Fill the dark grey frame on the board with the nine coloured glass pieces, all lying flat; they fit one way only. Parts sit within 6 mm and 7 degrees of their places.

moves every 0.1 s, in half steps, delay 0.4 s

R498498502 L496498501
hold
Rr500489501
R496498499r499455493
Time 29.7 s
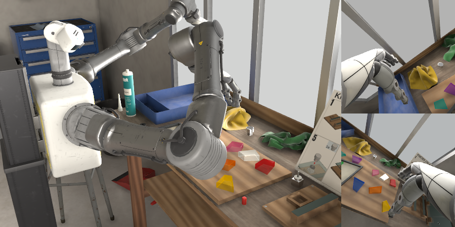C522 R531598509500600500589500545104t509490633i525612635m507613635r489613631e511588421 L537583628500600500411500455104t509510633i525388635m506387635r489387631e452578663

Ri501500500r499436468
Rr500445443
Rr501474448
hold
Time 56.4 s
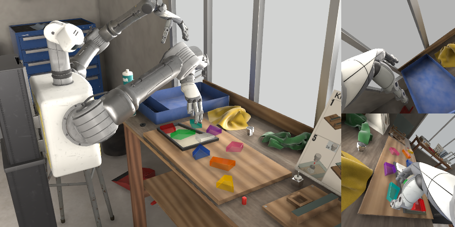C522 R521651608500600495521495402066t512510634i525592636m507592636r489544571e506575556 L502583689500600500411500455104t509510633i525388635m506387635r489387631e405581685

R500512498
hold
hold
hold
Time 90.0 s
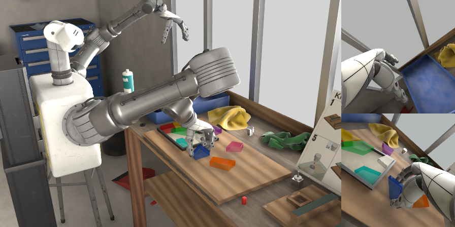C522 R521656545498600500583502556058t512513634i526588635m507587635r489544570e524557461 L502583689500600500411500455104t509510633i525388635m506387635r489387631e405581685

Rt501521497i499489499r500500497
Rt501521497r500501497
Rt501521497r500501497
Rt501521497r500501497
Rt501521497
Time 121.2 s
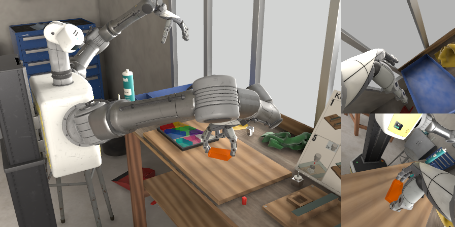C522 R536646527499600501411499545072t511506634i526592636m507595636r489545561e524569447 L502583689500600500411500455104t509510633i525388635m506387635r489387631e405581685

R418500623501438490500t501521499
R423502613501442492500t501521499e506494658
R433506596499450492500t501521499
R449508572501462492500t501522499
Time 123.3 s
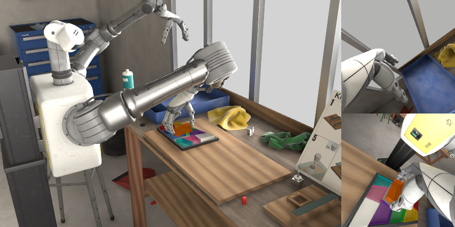C522 R505647576510599505408511463072t511506634i526593635m507595635r489547560e530564508 L502583689500600500411500455104t509510633i525388635m506387635r489387631e405581685

R499510496t500521499
R499510496t500521499
R500508498t500521499
R500508498t500521499
R498510498t500521499
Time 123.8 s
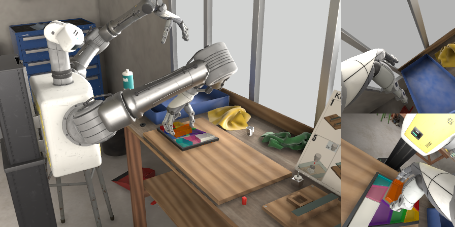C522 R505649576510599505408511463072t511506634i526592635m507595635r489547560e530565508 L502583689500600500411500455104t509510633i525388635m506387635r489387631e405581685

R498510498t500521499
R498510498t500521499
R498506498t500521499
R499502496t499521499
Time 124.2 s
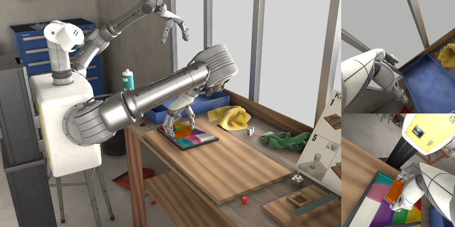C522 R505651576510599505408511463072t511506634i526592635m507595635r489547560e531566508 L502583689500600500411500455104t509510633i525388635m506387635r489387631e405581685

Rt499521499
Rt499521499
Rt499522499
R498498498t500511500i500495500m500494499
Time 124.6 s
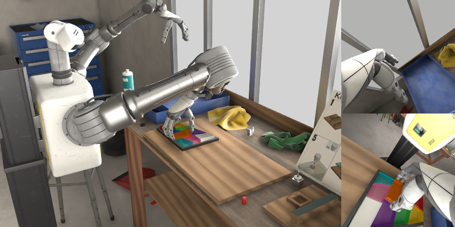C522 R505654576510599505408511463072t511506634i526592635m507595635r489547560e531568509 L502583689500600500411500455104t509510633i525388635m506387635r489387631e405581685

Rt500501500i500501500m500500501
Rt500499500m500501500
Ri500501500
Rt500499500i500501500m500501499
Rt500499500i500503500m500502500r500499502
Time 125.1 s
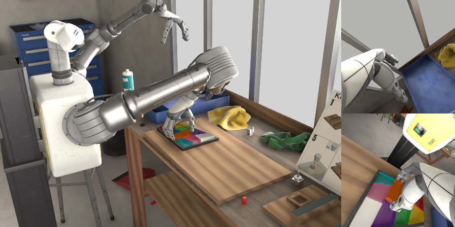C522 R505654575510599505408511463072t511505634i526592635m507595635r489547560e531568509 L502583689500600500411500455104t509510633i525388635m506387635r489387631e405581685

Rt499496500i500507500m500506500r500498505
Rt499495500i500509500m500507500r500497507
Rr500498507
Rr500499506
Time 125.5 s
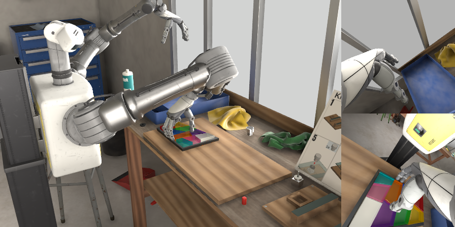C522 R505654575510599505408511463075t511504634i526594635m507596635r489547560e531568509 L502583689500600500411500455104t509510633i525388635m506387635r489387631e405581685

hold
hold
R500490498
R500474498
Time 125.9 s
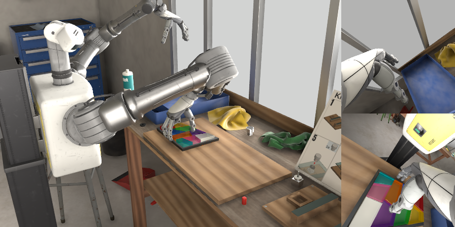C522 R505654575510599505408511463088t510499634i526603636m507603635r489544568e531568509 L502583689500600500411500455104t509510633i525388635m506387635r489387631e405581685

R505464493
R514464482
R533460466498502504500
R553446450497500508500e500482454
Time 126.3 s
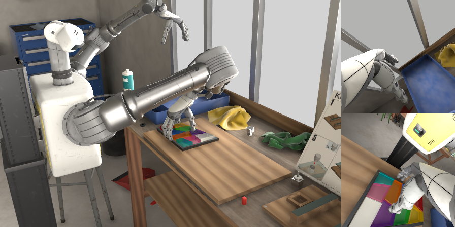C522 R505652576510599505408511463089t510498634i526603636m507603635r489544571e531568509 L502583689500600500411500455104t509510633i525388635m506387635r489387631e405581685

R569430434495500507500
R580418423495500507500
R578418423495500509500
R569426432495500507500
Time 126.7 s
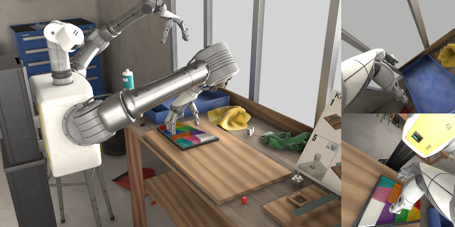C522 R510644571508600505407509463089t510498634i526603636m507603635r489544571e531564504 L502583689500600500411500455104t509510633i525388635m506387635r489387631e405581685

R553444448495500505500
R537464464
R519480480496500501500
R507492491
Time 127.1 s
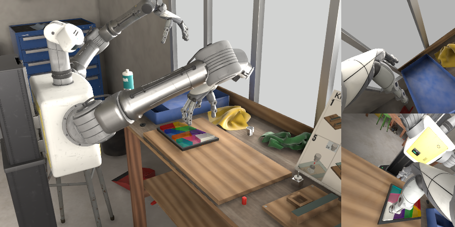C522 R526628556501600503407502463089t510498634i526603636m507603635r489544571e530560489 L502583689500600500411500455104t509510633i525388635m506387635r489387631e405581685

hold
hold
hold
hold
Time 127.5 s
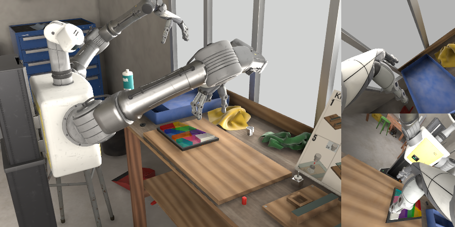C522 R533621550499600501407499463089t510498634i526603636m507603635r489544571e529558484 L502583689500600500411500455104t509510633i525388635m506387635r489387631e405581685

hold
hold
hold
hold
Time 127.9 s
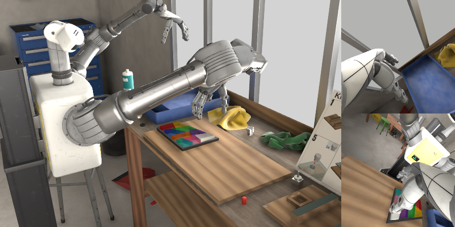C522 R533621550499600500407499463089t510498634i526603636m507603635r489544571e529558484 L502583689500600500411500455104t509510633i525388635m506387635r489387631e405581685

hold
hold
hold
hold
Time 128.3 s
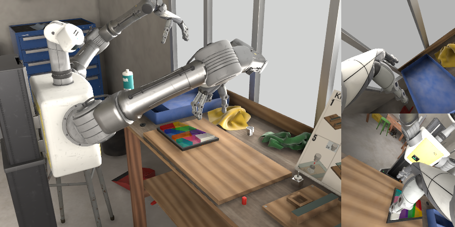C522 R533621550499600500407499463089t510498634i526603636m507603635r489544571e529558484 L502583689500600500411500455104t509510633i525388635m506387635r489387631e405581685

done
